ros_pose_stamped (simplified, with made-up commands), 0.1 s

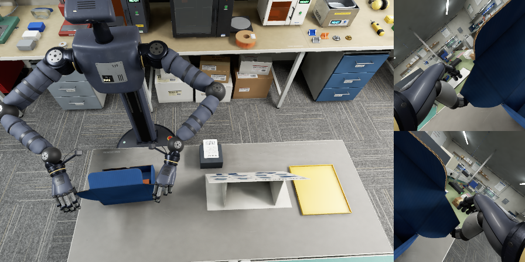R 660 -159 189, 45 19 -87, 81 32 49, 55, tips 14 12 124, 21 82 125, 4 82 125, -13 82 121, -28 84 109. L 661 194 189, 45 -18 -87, -81 32 -49, 55, tips 15 -12 125, 23 -81 126, 7 -82 125, -10 -40 66, -22 -39 59. Base. Camera 1018 316 1186, -55 6 -83, 10 99 0
right_pose: {position: {x: 0.6597, y: -0.1586, z: 0.1887}, orientation: {x: 0.542, y: 0.802, z: 0.210, w: 0.139}}
right_gripper: {position: 0.0549}
right_thumb: {thumb_x: 0.0142, thumb_y: 0.0118, thumb_z: 0.1242}
right_index: {index_x: 0.0214, index_y: 0.0816, index_z: 0.1254}
right_middle: {middle_x: 0.0038, middle_y: 0.0820, middle_z: 0.1249}
right_ring: {ring_x: -0.0126, ring_y: 0.0821, ring_z: 0.1214}
right_little: {little_x: -0.0275, little_y: 0.0840, little_z: 0.1093}
left_pose: {position: {x: 0.6610, y: 0.1938, z: 0.1891}, orientation: {x: -0.542, y: 0.802, z: -0.209, w: 0.139}}
left_gripper: {position: 0.0545}
left_thumb: {thumb_x: 0.0154, thumb_y: -0.0121, thumb_z: 0.1247}
left_index: {index_x: 0.0233, index_y: -0.0812, index_z: 0.1256}
left_middle: {middle_x: 0.0066, middle_y: -0.0820, middle_z: 0.1253}
left_ring: {ring_x: -0.0099, ring_y: -0.0402, ring_z: 0.0657}
left_little: {little_x: -0.0216, little_y: -0.0392, little_z: 0.0593}
base: {forward: 0.0000, left: 0.0000, turn_left: 0.000}

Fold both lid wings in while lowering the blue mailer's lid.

right_pose: {position: {x: 0.6480, y: -0.1513, z: 0.1888}, orientation: {x: 0.546, y: 0.801, z: 0.209, w: 0.133}}
right_gripper: {position: 0.0543}
right_thumb: {thumb_x: 0.0151, thumb_y: 0.0112, thumb_z: 0.1241}
right_index: {index_x: 0.0211, index_y: 0.0821, index_z: 0.1252}
right_ring: {ring_x: -0.0126, ring_y: 0.0822, ring_z: 0.1212}
left_pose: {position: {x: 0.6497, y: 0.1861, z: 0.1885}, orientation: {x: -0.544, y: 0.802, z: -0.210, w: 0.133}}
left_gripper: {position: 0.0544}
left_thumb: {thumb_x: 0.0155, thumb_y: -0.0130, thumb_z: 0.1246}
left_index: {index_x: 0.0230, index_y: -0.0811, index_z: 0.1256}
left_ring: {ring_x: -0.0099, ring_y: -0.0402, ring_z: 0.0658}
left_little: {little_x: -0.0208, little_y: -0.0388, little_z: 0.0593}
